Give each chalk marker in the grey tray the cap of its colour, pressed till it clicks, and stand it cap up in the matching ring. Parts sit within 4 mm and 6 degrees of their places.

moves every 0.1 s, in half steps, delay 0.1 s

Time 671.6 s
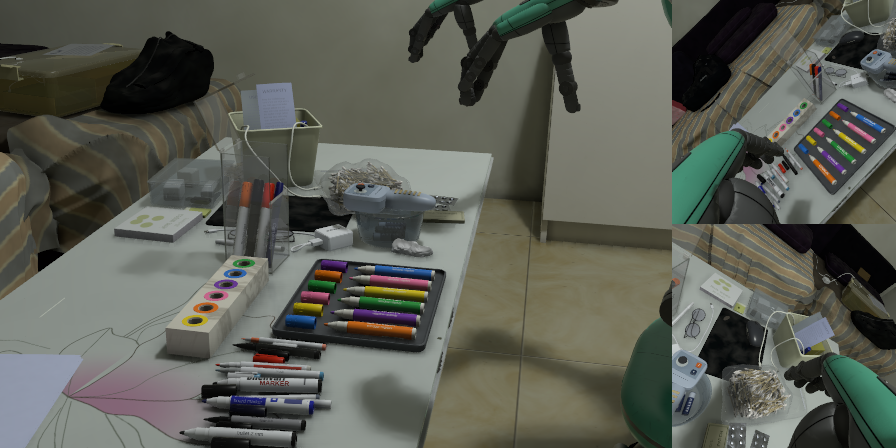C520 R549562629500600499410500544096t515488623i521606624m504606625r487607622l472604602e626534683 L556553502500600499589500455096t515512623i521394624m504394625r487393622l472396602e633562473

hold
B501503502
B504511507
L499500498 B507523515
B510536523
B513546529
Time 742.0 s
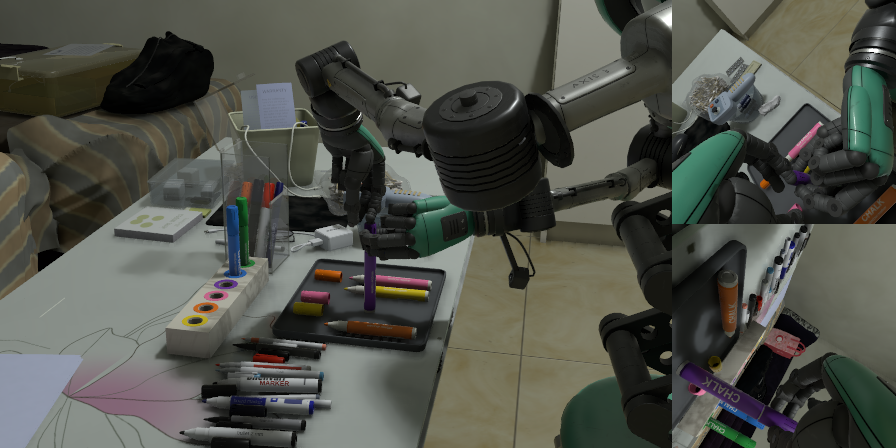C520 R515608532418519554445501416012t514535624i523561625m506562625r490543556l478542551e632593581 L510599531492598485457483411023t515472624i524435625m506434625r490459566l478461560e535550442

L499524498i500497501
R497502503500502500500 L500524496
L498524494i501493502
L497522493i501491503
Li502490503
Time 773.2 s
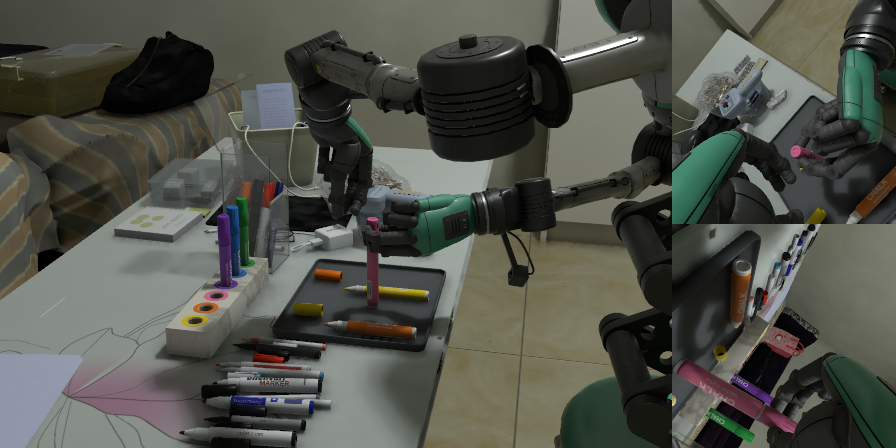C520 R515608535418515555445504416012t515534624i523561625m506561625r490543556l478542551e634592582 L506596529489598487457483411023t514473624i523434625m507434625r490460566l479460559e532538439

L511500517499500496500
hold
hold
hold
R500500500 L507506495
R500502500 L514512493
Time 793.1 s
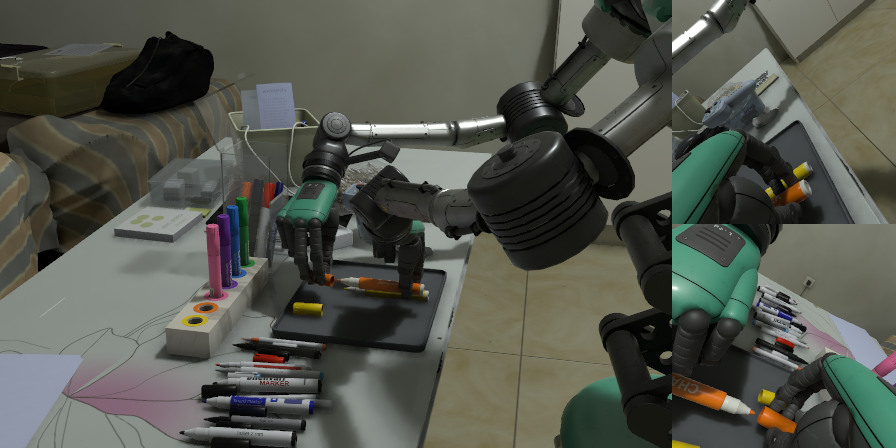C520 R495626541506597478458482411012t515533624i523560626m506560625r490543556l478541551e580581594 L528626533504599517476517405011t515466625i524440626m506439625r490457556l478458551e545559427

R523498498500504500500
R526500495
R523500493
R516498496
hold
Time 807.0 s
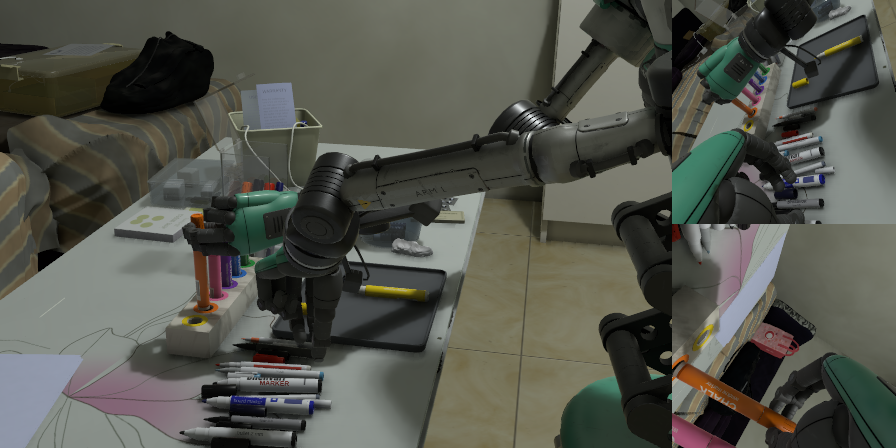C520 R457600515417514554446500416012t516533624i524560626m507561626r490543556l478542551e573582566 L495608455500600500531500405024t515473625i524434625m507434625r490460566l479461559e568530393

hold
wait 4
R501498497
hold
hold
hold
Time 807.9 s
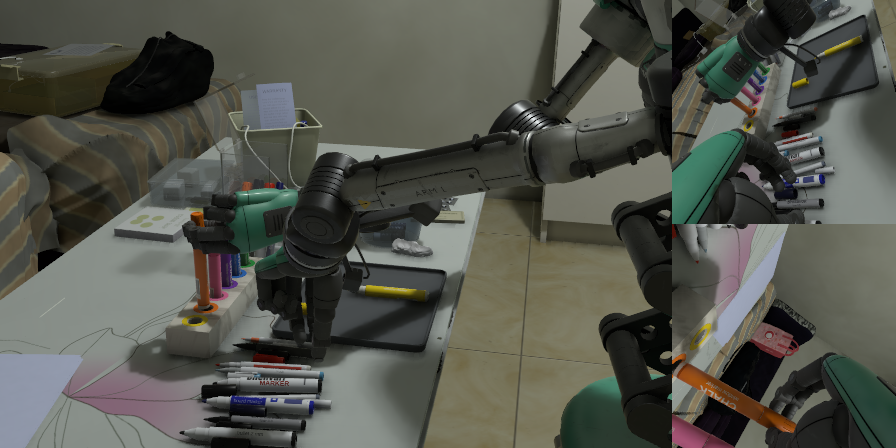C520 R457599515417514554446500416012t516533624i524560626m507561626r490543556l478542551e573582566 L495608455500600500531500405024t515473625i524434625m507434625r490460566l479461559e568530393

R501498504
R504498505
R504500505
R503504503
R503508501
R500508500
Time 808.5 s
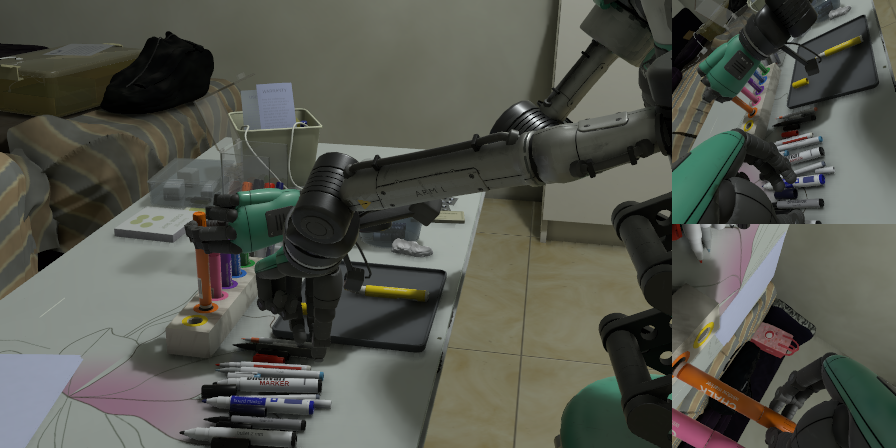C520 R458599516417514554446500416012t516533624i524560626m507561626r490543556l478542551e574582567 L495608455500600500531500405024t515473625i524434625m507434625r490460566l479461559e568530393

R500508500
R500508500
R502512499
R500512500
R500512500
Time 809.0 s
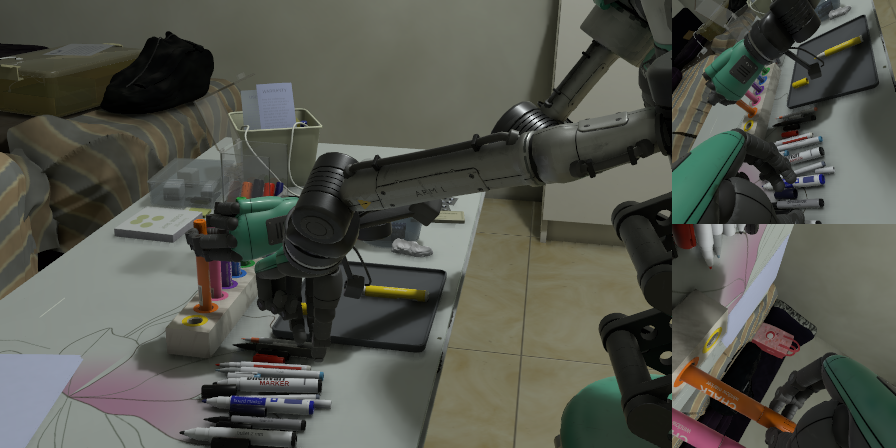C520 R458602516417514554446500416012t516533624i524560626m507561626r490543556l478542551e574583566 L495608455500600500531500405024t515473625i524434625m507434625r490460566l479461559e568530393

R500510500
R502510499
R500512500
R500512500
R500510500
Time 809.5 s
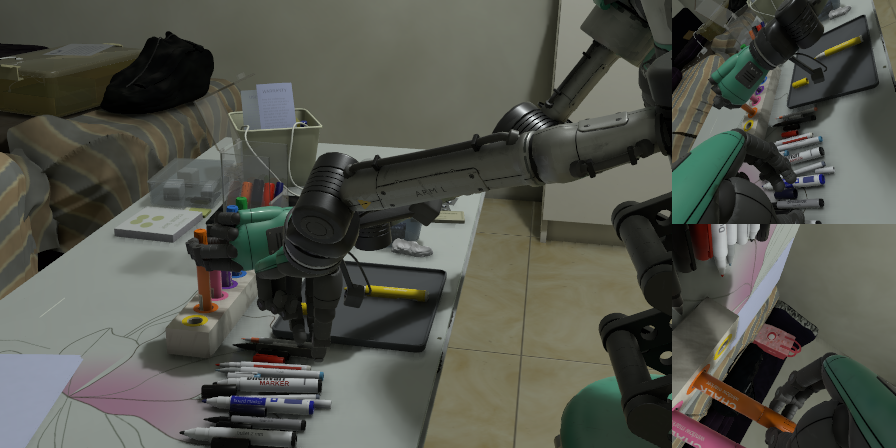C520 R458605516417514554446500416012t516533624i524560626m507561626r490543556l478542551e574583565 L495608455500600500531500405024t515473625i524434625m507434625r490460566l479461559e568530393

R502508499
R500504500
hold
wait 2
Rt501508498i499496499m500496499
Rt500502500i500499500m500499500
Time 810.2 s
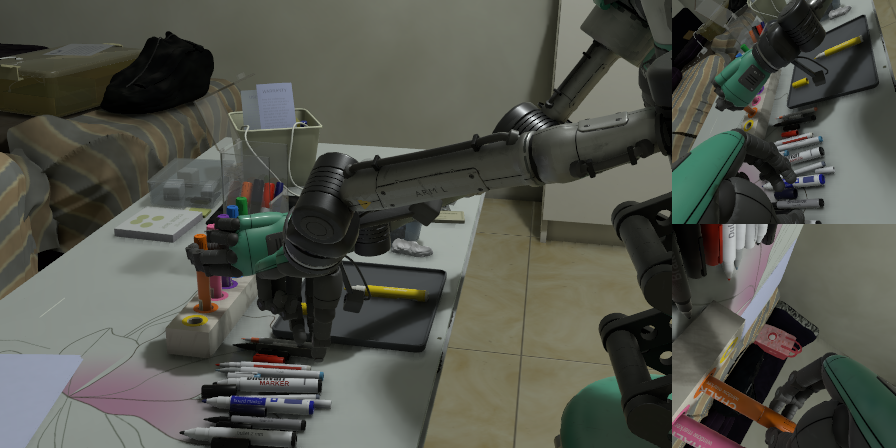C520 R458607516417514554446500416012t516533624i524560626m507561626r490543556l478542551e574583565 L495608455500600500531500405024t515473625i524434625m507434625r490460566l479461559e568530393

Rt500499500i500501500m500501500
Rt500499500i500501500m500502500
Rt500498500i500502500m500502500
Rt500498500i500503500m500503500
Rt500495499i500505499m500505499r500499502l500499501
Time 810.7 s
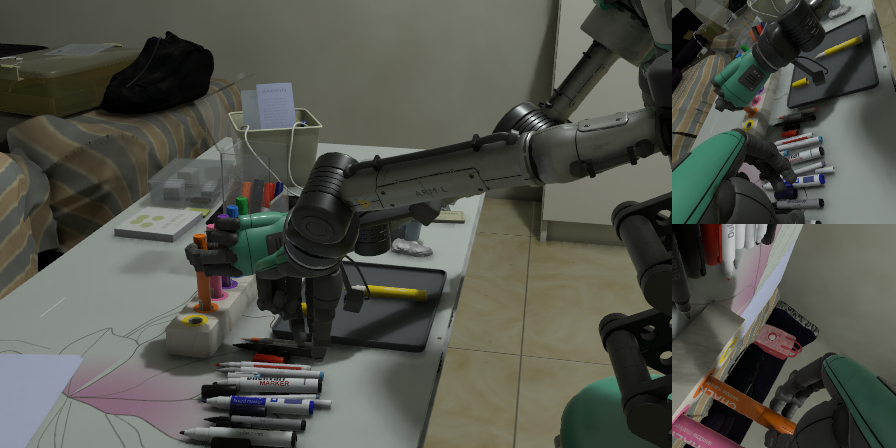C520 R458607516417514554446500416016t515531625i524562626m507562626r490543556l478542551e574583565 L495608455500600500531500405024t515473625i524434625m507434625r490460566l479461559e568530393

Rt500497499m500504499r500500504l501498505
Rt500498500r500499505l500499503
Ri500501500r500499503l501498505
R507500497r500497504l501499504
R525498486m500499500r500498504
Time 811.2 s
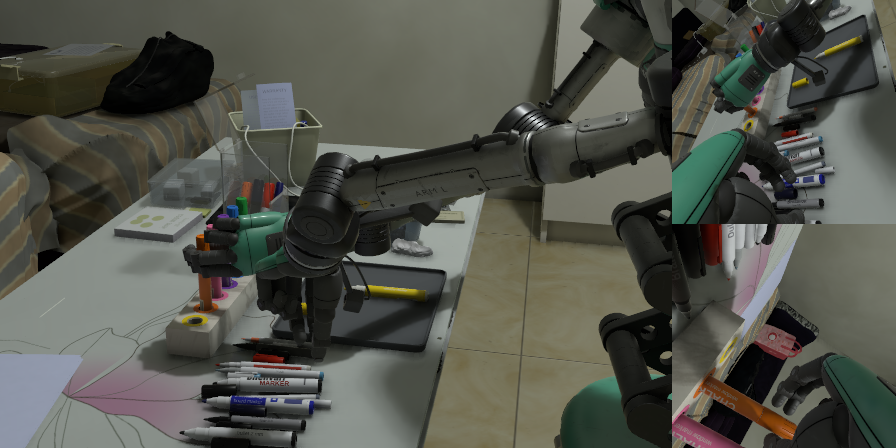C520 R458607516417514554446500416025t515527624i524567625m507567625r490542561l478540555e574583565 L495608455500600500531500405024t515473625i524434625m507434625r490460566l479461559e568530393

R541498478498500494500r500499505l501499502
R551502483491498482500r500500502l500500502
R550506496486494469500r500500502 L503500507
R543512512482492458500 L510502528500504500500
R534514522479490450500e495496551 L522508554500510500500
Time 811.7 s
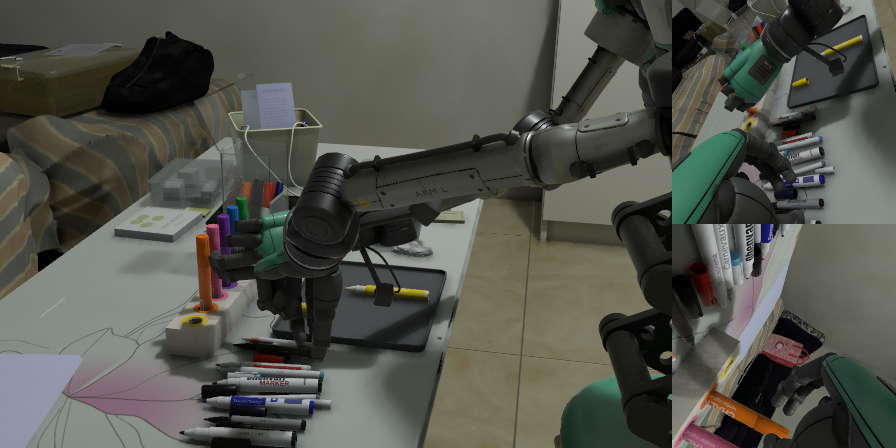C520 R468608513418527551447502415024t515527625i524567625m507566625r490540565l479539559e580587567 L496608456500600500531500405024t515473625i524434625m507434625r490460566l479461559e568530393

R529518526478490446500e484486555 L533512582500516500500
R527518526478488446500 L540516602500518500500
R528518528478490446500 L545516615500520500500
R526516529478490446500 L548518619500520500500
R526518529477490444500 L547518621500522500500e443516547
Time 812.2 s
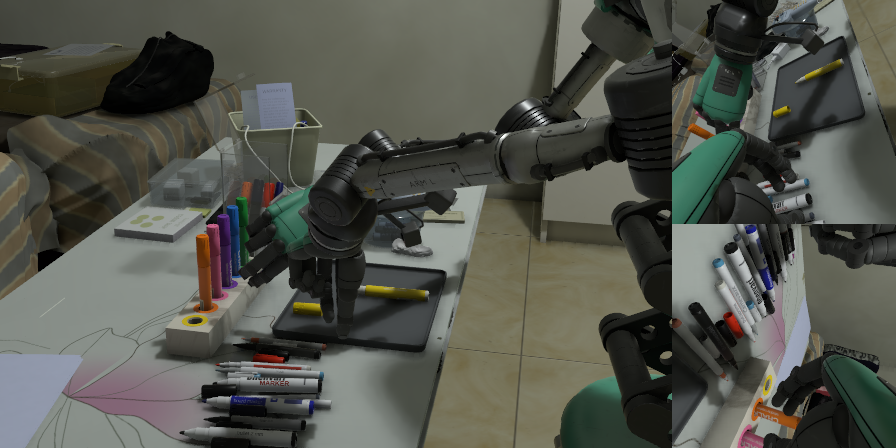C520 R476614518436568535458507410024t515527625i524567625m507566625r490540566l479539560e578584580 L504611477500600500518500402024t515473625i524434625m507434625r490460566l479461559e561533397

R524520530477490444500 L547518621500522500500e437514555
R524520530477490444500 L547516621501520502500
R524522530477490444500 L548518619500520500500
R522520530477490444500 L547518619500520500500
R523522528478490446500 L547518619500522500500e446522589
